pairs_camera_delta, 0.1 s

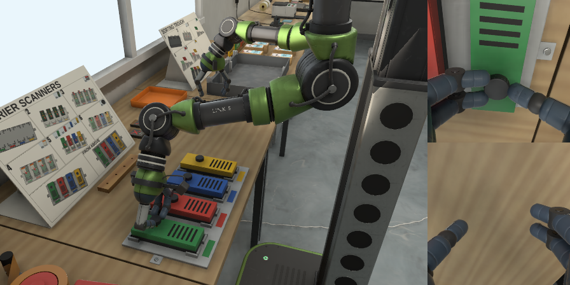R -4 -191 1319, 0 86 52, 98 -10 17, 67, tips 0 -43 145, 12 42 147, -12 42 146. L -134 182 801, 1 85 53, -32 51 -80, 17, tips 0 17 129, 12 -17 131, -12 -17 130. Base. Camera 623, 0 -86 -52

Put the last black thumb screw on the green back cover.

R: position x=+0 y=+0 z=+0 grip=+1 thumb thumb_x=+0 thumb_y=-1 thumb_z=+0 index index_x=+0 index_y=+0 index_z=+0 middle middle_x=+0 middle_y=+0 middle_z=+0 | L: position x=+1 y=+4 z=+6 rotation rx=+0.4 ry=-0.1 rz=+0.1 grip=-15 thumb thumb_x=+0 thumb_y=-1 thumb_z=+0 index index_x=+0 index_y=+3 index_z=-1 middle middle_x=+0 middle_y=+2 middle_z=-1 | base forward=+0 left=+0 turn_left=+0.0
